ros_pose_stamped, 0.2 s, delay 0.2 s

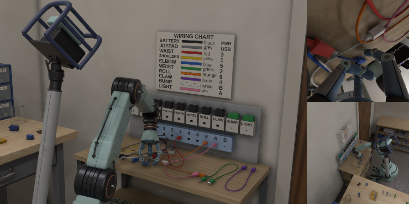R 406 46 10, -45 -27 -85, -72 -45 53, 38, tips 0 28 103, 23 13 146, -23 13 147. Base. Camera -942 -800 652, 83 51 -22, 53 -85 1
pose: {position: {x: 0.4059, y: 0.0459, z: 0.0101}, orientation: {x: 0.839, y: -0.470, z: -0.136, w: 0.238}}
gripper: {position: 0.0382}
thumb: {thumb_x: 0.0000, thumb_y: 0.0283, thumb_z: 0.1027}
index: {index_x: 0.0229, index_y: 0.0133, index_z: 0.1464}
middle: {middle_x: -0.0232, middle_y: 0.0129, middle_z: 0.1466}
base: {forward: 0.0000, left: 0.0000, turn_left: 0.000}

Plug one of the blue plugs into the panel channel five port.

pose: {position: {x: 0.4116, y: 0.0360, z: 0.0104}, orientation: {x: 0.840, y: -0.470, z: -0.135, w: 0.237}}
gripper: {position: 0.0381}
thumb: {thumb_x: 0.0000, thumb_y: 0.0282, thumb_z: 0.1027}
index: {index_x: 0.0229, index_y: 0.0134, index_z: 0.1463}
middle: {middle_x: -0.0233, middle_y: 0.0129, middle_z: 0.1465}
base: {forward: 0.0001, left: 0.0000, turn_left: 0.000}
